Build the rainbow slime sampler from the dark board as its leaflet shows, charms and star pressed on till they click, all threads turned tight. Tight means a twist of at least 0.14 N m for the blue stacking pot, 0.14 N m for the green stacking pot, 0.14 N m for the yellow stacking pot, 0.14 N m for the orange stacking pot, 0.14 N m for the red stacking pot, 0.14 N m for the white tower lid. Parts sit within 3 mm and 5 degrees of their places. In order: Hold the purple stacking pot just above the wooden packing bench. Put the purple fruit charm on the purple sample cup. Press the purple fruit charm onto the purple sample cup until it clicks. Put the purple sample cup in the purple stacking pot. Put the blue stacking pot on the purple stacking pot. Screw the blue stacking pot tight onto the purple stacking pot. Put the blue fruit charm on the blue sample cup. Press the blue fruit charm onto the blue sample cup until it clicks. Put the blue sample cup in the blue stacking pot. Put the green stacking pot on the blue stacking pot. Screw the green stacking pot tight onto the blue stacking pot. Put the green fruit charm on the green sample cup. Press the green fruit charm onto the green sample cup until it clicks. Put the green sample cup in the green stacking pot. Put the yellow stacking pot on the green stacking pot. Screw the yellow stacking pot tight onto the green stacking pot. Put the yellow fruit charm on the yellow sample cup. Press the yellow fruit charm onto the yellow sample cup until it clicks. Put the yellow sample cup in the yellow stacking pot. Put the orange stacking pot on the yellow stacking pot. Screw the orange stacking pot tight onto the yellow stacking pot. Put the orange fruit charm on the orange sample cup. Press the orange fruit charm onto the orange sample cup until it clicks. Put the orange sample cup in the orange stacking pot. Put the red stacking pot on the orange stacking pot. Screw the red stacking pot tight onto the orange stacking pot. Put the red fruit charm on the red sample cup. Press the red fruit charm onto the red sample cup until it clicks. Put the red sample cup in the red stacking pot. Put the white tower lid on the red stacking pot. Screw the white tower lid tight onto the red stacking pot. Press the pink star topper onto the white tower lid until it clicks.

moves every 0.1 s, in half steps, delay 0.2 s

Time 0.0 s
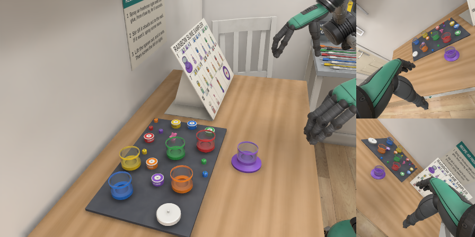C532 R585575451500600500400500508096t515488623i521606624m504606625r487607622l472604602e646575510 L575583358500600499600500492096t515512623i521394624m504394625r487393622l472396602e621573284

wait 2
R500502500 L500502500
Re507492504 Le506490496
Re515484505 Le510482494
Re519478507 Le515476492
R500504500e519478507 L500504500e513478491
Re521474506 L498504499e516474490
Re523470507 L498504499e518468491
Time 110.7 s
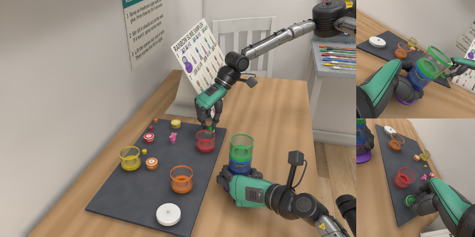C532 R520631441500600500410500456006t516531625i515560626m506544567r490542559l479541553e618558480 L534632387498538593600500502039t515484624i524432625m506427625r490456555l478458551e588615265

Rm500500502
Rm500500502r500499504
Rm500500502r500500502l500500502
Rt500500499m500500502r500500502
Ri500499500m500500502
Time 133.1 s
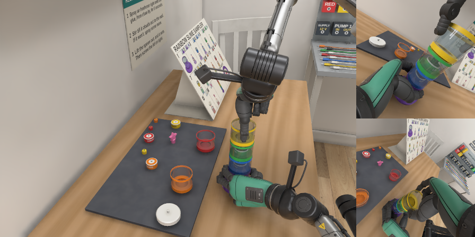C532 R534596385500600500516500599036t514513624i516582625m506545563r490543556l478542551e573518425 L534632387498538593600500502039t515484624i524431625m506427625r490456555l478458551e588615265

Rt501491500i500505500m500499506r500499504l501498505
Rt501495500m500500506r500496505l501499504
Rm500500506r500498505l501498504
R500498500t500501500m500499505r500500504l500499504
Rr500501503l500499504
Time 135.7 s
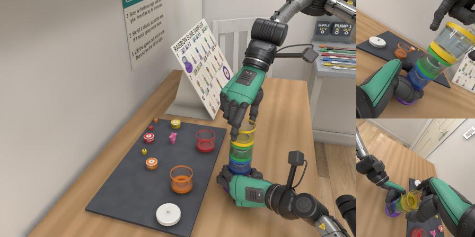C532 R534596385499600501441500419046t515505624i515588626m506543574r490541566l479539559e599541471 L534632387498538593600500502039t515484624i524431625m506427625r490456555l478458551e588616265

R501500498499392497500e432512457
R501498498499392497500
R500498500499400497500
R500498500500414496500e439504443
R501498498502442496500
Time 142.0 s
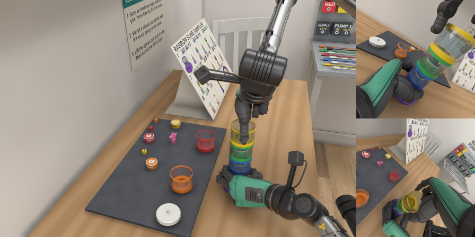C532 R534596385500600501517499599045t513505624i516587626m506543569r490540561l478540555e573518425 L534632387498538593600500502039t515484624i523431625m506427625r490456555l478458551e588616265

Rt501501500r500500502l500500503
Rr500500502
R500498500r500500502
R500484500r500500502
R503468499e516476495
R503460499r500500501e524464487
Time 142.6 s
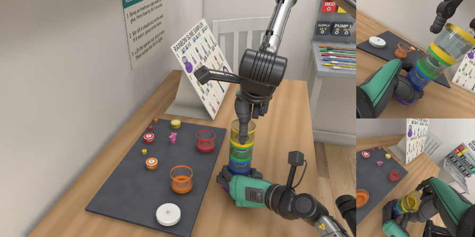C532 R534596385500600501517499599045t515506624i515588626m506543574r490540564l478539559e573518425 L534632387498538593600500502039t515484624i523431625m506427625r490456555l478458551e588616265

R501460498e523468489
R500472500
hold
hold
hold
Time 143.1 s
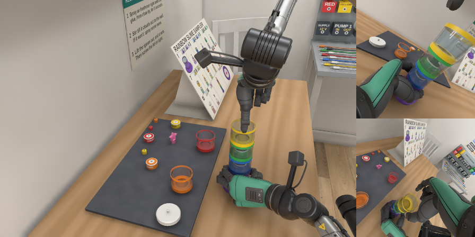C532 R534588385500600501517499599045t515506624i515588626m506543574r490540566l478539559e577512423 L534632387498538593600500502039t515484624i523431625m506427625r490456555l478458551e588616265

R485496508500490500500t500502500
R467494517498476499500t500507500i500494500
R441498533498458499500t500512500i500489500
R421508543500444500500t500511500i500490500
R411530549500438500500t500510500i500489500e499518538
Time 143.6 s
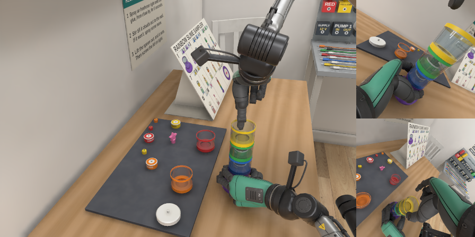C532 R532587386500600500512500599044t515507624i515588626m506543574r490540566l478539559e577512425 L534632387498538593600500502039t515484624i523431625m506427625r490456555l478458551e588616265

R412552548500436500500t500509500i500487500e489536544
R412566548501436503500t500508500i500489500e483562561
R411572549501436503500t500504500e483576565
R410574551499434502500t500503500e489576562
R409572549499434502500t500499500i500498499e494574553
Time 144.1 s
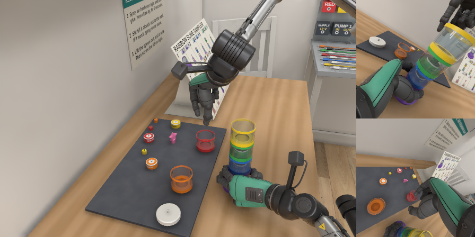C532 R508596398501600500456501590016t515524624i515568626m506543574r490540566l479539559e575521436 L534632387498537593600500502039t515484624i523431625m506427625r490456555l478458551e588615265

R409570549498436504500t501505499i501494498r500500499e497568543
R411574549499436502500t500502500i499500500r500500501e496560527
R411568549498436504500t500504499i500497499r499500500
R418566544498440504500t501509498i501491498m500500498r500500498l500500498
R435552537500454504500t500500501i500502500m500500501r500501500l500500501 Lt501465490
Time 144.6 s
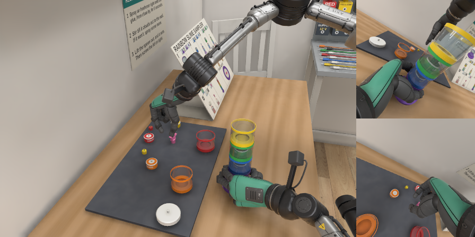C532 R485615411502600500414502551009t515528624i516562625m506543574r490540566l479539559e572539447 L534632387498538593600500502039t515484624i523431625m506427625r490456555l478458551e588616265

R454536526500468504500r500500501
R476516513500482504500
hold
hold
R501500498
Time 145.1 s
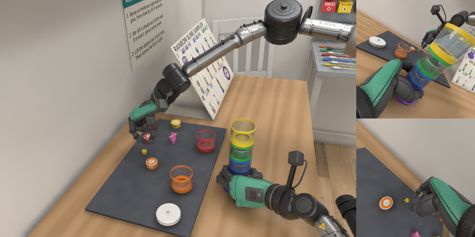C532 R470627420501600500402501517009t515530625i516563625m506543575r490540566l478539560e569551447 L534632387498538593600500502039t515484624i523431625m506427625r490456555l478458551e588616265

hold
hold
hold
R501502498498500499500
hold
hold
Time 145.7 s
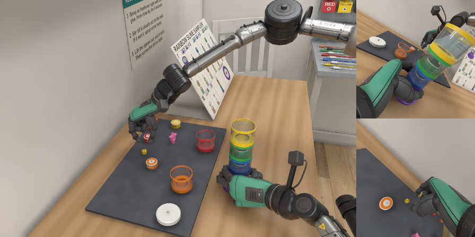C532 R470627419499600500401499516010t515529625i515564625m506543575r490540566l478539560e569551447 L534632387498538593600500502039t515484624i523431625m506427625r490456555l478458551e588616265

hold
R495518497
R491536496503500499500
R494544495e487518480
R496536498e493514487
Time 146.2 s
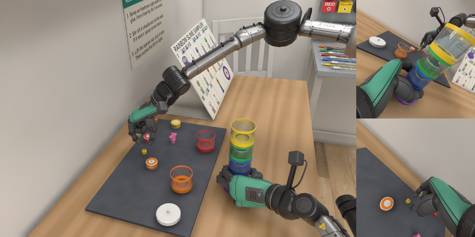C532 R469630419500600500401500516010t515529625i515564625m506543575r490540566l478539560e569552446 L534632387498538593600500502039t515484624i523431625m506427625r490456555l478458551e588615265

R500522500e496508494
hold
Rt500500499
hold
Rt500505500i500499501
R502498501t500505500i500497500
R502496501i500496500
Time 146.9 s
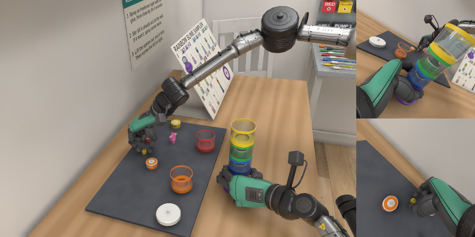C532 R469636418500600501401500516010t515529624i515564625m506543575r490540566l478539560e567556443 L534632387498538593600500502039t515484624i523431625m506427625r490456555l478458551e588615265

R499496502t500506500i500495500
Ri500496500
Rt500503499i500497499m500500499r500500499l501500499
Rt501504498i501495498m500500497r500500497l501500497
hold
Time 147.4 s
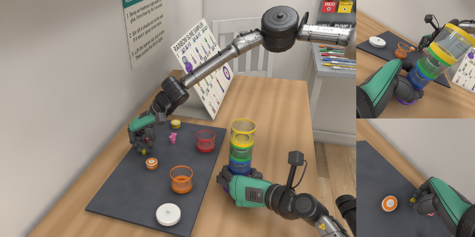C532 R469636419500600501401500516003t515534625i515561626m506543575r490540566l478539560e567555444 L534632387498538593600500502039t515484624i523431625m506427625r490456555l478458551e588615265

Rt501508498i501493498m500500497r500500497l500500497
Rm500500497r500500497
Rm500500497r500500497l500501498
Rm500500497r500501498l501501498
hold
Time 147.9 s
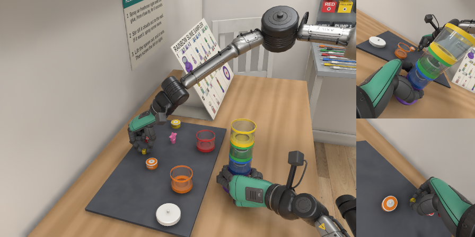C532 R469636419500600501401500516002t515534624i516560625m507544571r490540562l479539556e567555444 L534632387498538593600500502039t515484624i523431625m506427625r490456555l478458551e588615265

Rm500500498r500501499l500501499
hold
hold
R502498501
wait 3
R504480506
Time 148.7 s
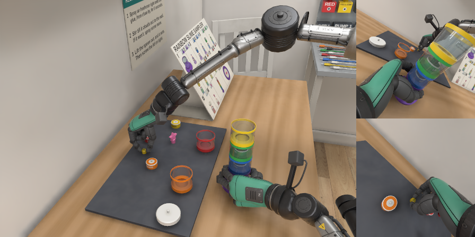C532 R469635419500600501401500516002t515535624i516560625m507544567r490541560l478541554e567555444 L534632387498538593600500502039t515484624i523431625m506427625r490456555l478458551e588615265

R510460516
R524442537
R539438557
R548434571e556464563
R550434574498500499500e563468562
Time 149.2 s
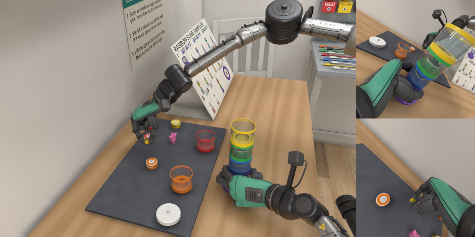C532 R472627424500600501401500516002t515535624i516560625m507544567r490541560l478541554e570551449 L534632387498537593600500502039t515484624i523431625m506427625r490456555l478458551e588616265

R550434574e569472559
R550436574
R549432576
R548440573
R540458560
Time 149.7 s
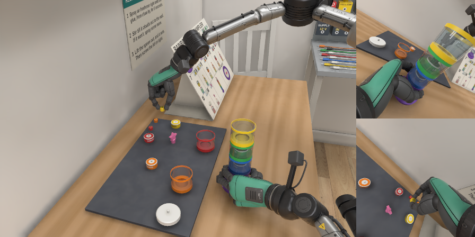C532 R483611442499600500401499516002t515535624i516560625m507544567r490541560l478541554e587544465 L534632387498538593600500502039t515484624i523431625m506427625r490456555l478458551e588615265

R530486544
R516526526
R507560513
R503582504
R500584500
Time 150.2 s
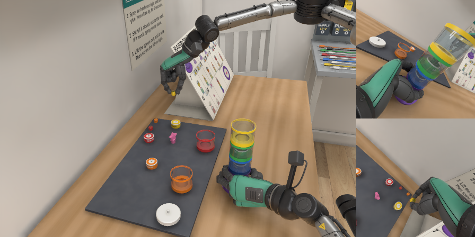C532 R492606456500600500401500516002t515535624i516560625m507544567r490541560l478541554e599545472 L534632387498538593600500502039t515484624i523431625m506427625r490456555l478458551e588615265

R500570500
R500550500
R500528500
R500514500
hold
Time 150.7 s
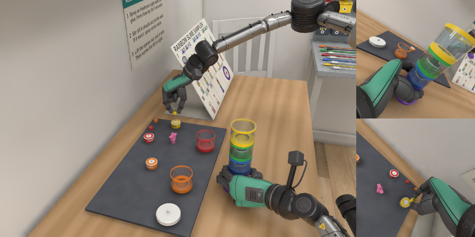C532 R492624456501600500401500516002t515535624i516560625m507544567r490541560l478541554e596551472 L534632387498538593600500502039t515484624i523431625m506427625r490456555l478458551e588615265

hold
hold
R504510493
R504520487
R503520490
R499512497
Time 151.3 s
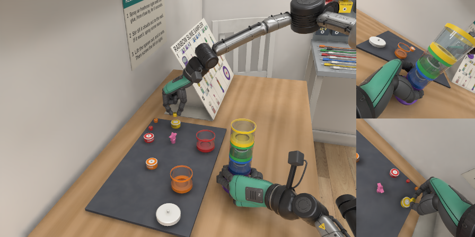C532 R492625456500600500401500516002t515535624i516560625m507544567r490541560l478541554e596552472 L534632387498538593600500502039t515484624i523431625m506427625r490456555l478458551e588615265

R499510502e499516502
R498508504
R498508504
R500504500
R501504498
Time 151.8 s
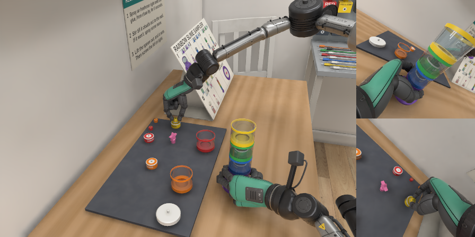C532 R493630454500600500401500516002t515535624i516560625m507544567r490541560l478541554e595555472 L534632387498538593600500502039t515484624i523431625m506427625r490456555l478458551e588616265

hold
hold
Rt500503499i501497499
Rt500501500i500499500
Rt500499500i500501500
Rt500498500i499502500
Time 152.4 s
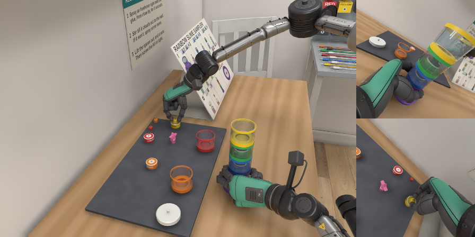C532 R492631455500600500401500516003t515534624i516560625m507544567r490541560l478541554e595555472 L534632387498538593600500502039t515484624i523431625m506427625r490456555l478458551e588616265

Rt500498500
Rt500497500i499503500
Rt500497500i500503500
Rt500497500i500501500m500500502r500500502l500499502 Lt501465490i499516495m499517494
Rm500501504l500499504
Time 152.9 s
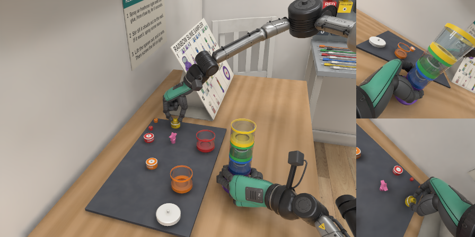C532 R492631455500600500401500516007t515531625i515563625m507544567r490541560l478541554e595555472 L534632387498538593600500502039t515484624i523431625m506427625r490456555l478458551e588616265

Rr500500502
R500488500m499501503r500500502l501499503
R500472500r500500502l501499502
R492468503m500500502r500500502
R478482505r500500502
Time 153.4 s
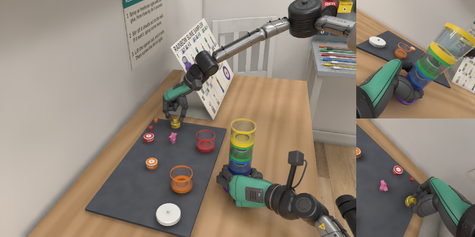C532 R492630455500600500401500516011t515529625i515564625m507545571r490541562l478540558e595555472 L534632387498538593600500502039t515484624i525432625m506427625r490456555l478458551e588615265

R471496504
R483506503m500499501r500500502
R495514502r500499501
R502520501m500499501
R502524501
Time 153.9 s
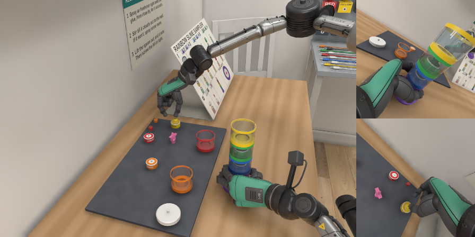C532 R488627455500600500401500516011t515529625i515564625m507544573r490541565l479539559e592554470 L534632387498538593600500502039t515484624i525432625m506427625r490456555l478458551e588615265

R502534501
R501540503t501501500i500501500
R503542504t502503500
R500536504t503503500
hold
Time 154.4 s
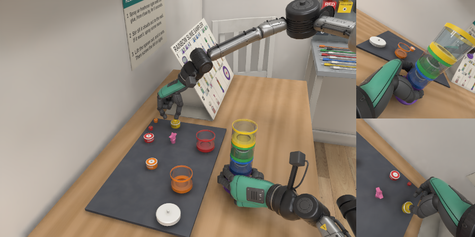C532 R488629455500600500401500516013t513526625i515564625m507543574r490540566l479539559e591555469 L534632387498537593600500502039t515484624i525432625m506427625r490456555l478458551e588615265

R500536504t504504500
hold
R500522504t505504500
R500498504t506505500
R500482504
R504478500e513486506
R514484498t501501500
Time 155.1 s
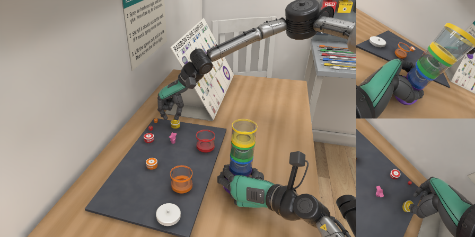C532 R488629455501600500401501516011t515529624i515565625m507543574r490540566l479539559e591555470 L534632387498537593600500502039t515484624i525432625m506427625r490456555l478458551e588616265

R525492495t498498500
R524500496t497497500
R512506499
R502514501
R500524500
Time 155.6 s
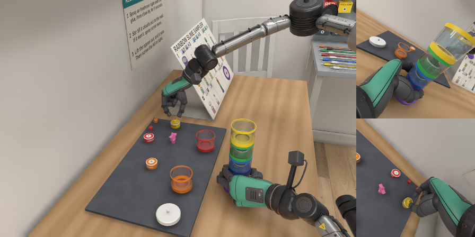C532 R492626455500600500401500516009t517530624i515565625m507543574r490540566l479539559e596554472 L534632387498537593600500502039t515484624i525432625m506427625r490456555l478458551e588616265

R500524500
hold
hold
hold
R501500498t499504500i500495500
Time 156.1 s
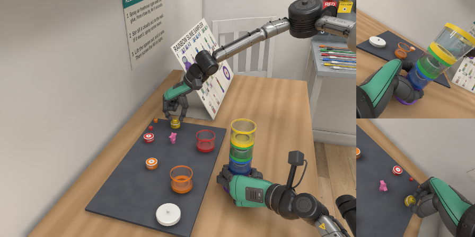C532 R492631455500600500401500516010t515529624i515565625m507543574r490540566l479539559e595555472 L534632387498538593600500502039t515484624i525432625m506427625r490456555l478458551e588616265

hold
Rt500504500i500495500
R500500500t500504500i500499500
hold
Rt500501500 Lt502465490i497516495
Rt501502499i501494498r500500499
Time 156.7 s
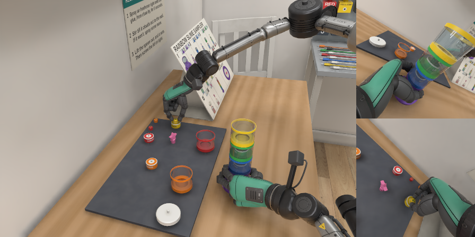C532 R492631455500600500401500516004t515533624i515561626m507543574r490540566l479539559e595555472 L534632387498538593600500502039t515484624i525432625m506427625r490456555l478458551e588616265

Rt501504499i501492498m500500497r500500497l500500498
hold
Rt500505499i500495499m500500497r500500497l501500497
Rm500500497r500500497
Ri501496499m500500497l501501498
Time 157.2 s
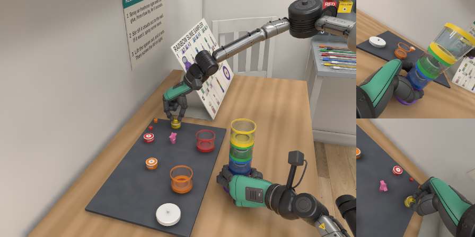C532 R492630455500600500401500516002t515533624i516558625m507543572r490540564l479539558e595555472 L534632387498538593600500502039t515484624i524432625m506427625r490456555l478458551e588616265

Rm500500497r500501498l500501498
R500488500
R500468500
R500438500t501506498i501494498m500501499r499501499l500501499
R500412500e515476505
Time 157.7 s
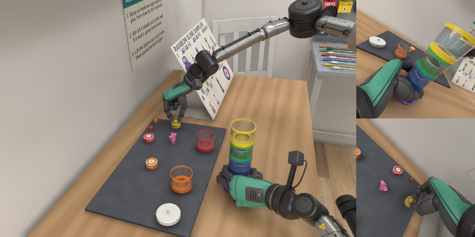C532 R492630455500600500401500516002t515534624i516559626m507543568r490540560l479540555e595555472 L534632387498538593600500502039t515484624i524432625m506427625r490456555l478458551e588616265

R501396498e518466504
R503394495
R512410479
R527432455498498499500
R540452433
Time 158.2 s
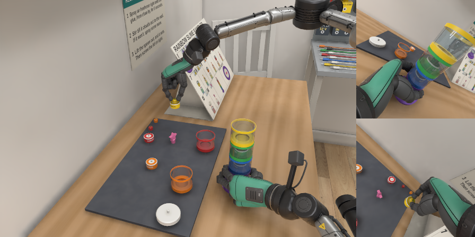C532 R493608454500600500401500516002t515534624i516558625m507544567r490541559l478541553e599549473 L534632387498538593600500502039t515484624i524432625m506427625r490456555l478458551e588615265

R550464418500496500500
R553470410e513486502
R553474406501496498500e507480499
R553472406
R553472406498496499500
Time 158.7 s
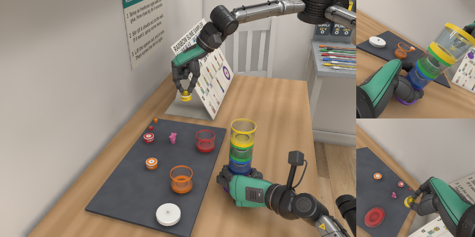C532 R502596440499600500401499514002t515534624i516558625m507544567r490541559l478541553e604546475 L534632387498538593600500502039t515484624i524432625m506427625r490456555l478458551e588615265

R553472406498496499500
R554472409500496500500
R554472409501496498500e480466481
R553472406499496497500
R553478406499496497500
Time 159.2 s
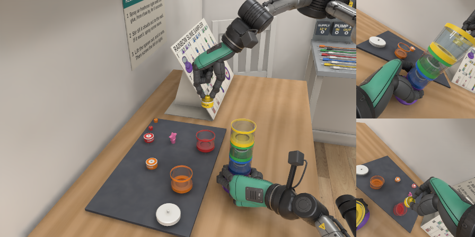C532 R517587413499600500401499511002t515534624i516558625m507544567r490541559l478541553e602541473 L534632387498538593600500502039t515484624i524432625m506427625r490456555l478458551e588615265

R553486408500496500500
R546492420
R533496443
R521498466498498499500e487482480
R512498481
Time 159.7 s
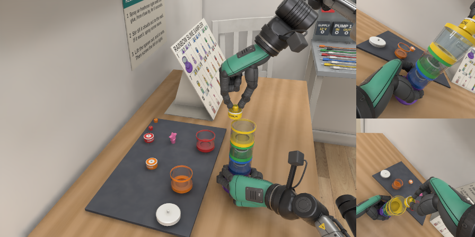C532 R531583390499600500400499508002t515534624i516558625m507544567r490541559l478541553e594533465 L534632387498538593600500502039t515484624i524432625m506427625r490456555l478458551e588615265

hold
R501500498
hold
hold
hold
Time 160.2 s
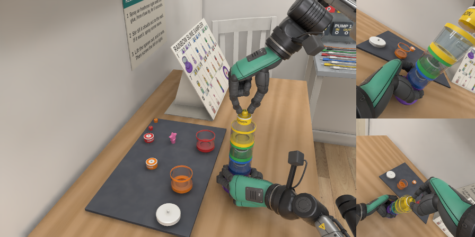C532 R534582385499600500400499508002t515534624i516558625m507544567r490541559l478541553e592530463 L534632387498538593600500502039t515484624i524432625m506427625r490456555l478458551e588616265

R500520500501500498500
R502540501
R502548501
R499542502
R500532500
R500522500
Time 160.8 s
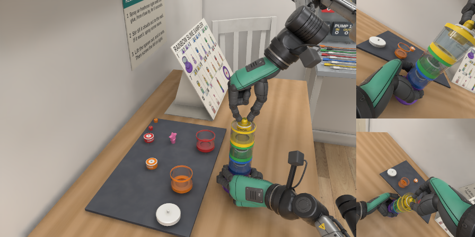C532 R534589385500600500400500507002t515534624i516558625m507544567r490541559l478541553e591532463 L534632387498538593600500502039t515484624i524432625m506427625r490456555l478458551e588616265

R500512500
hold
hold
Rt501504499i500496499
Rt500501500i500499500
